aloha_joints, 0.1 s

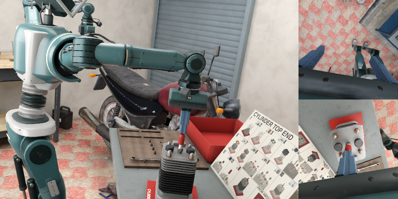R joints 53 112 -57 85 -77 89 -77, 247 -660 262, 1 0 -100, -81 59 -1, 0. L joints -9 120 26 112 123 -92 32, 356 348 370, 0 0 -100, 0 -100 0, 110. Torso joints 485. Base. Camera -396 -1345 592, 57 78 -26, 82 -56 12
[-0.159, 2.094, 0.458, 1.956, 2.149, -1.604, 0.561, 1.00, 0.924, 1.950, -0.990, 1.477, -1.346, 1.555, -1.342, 0.00, 0.485, 0.000, 0.000, 0.000]

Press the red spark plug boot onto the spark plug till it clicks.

[-0.160, 2.096, 0.459, 1.956, 2.150, -1.603, 0.562, 1.00, 0.923, 1.949, -1.014, 1.481, -1.343, 1.530, -1.343, 0.00, 0.485, 0.000, 0.000, 0.000]
